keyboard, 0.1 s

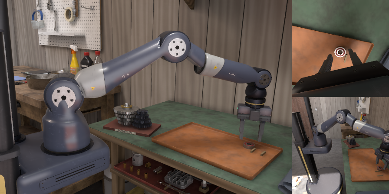R 397 377 936, 0 100 0, 97 0 -26, 53. Base. Camera 422, 1 24 97, 100 -2 0

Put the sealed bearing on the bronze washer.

> f3
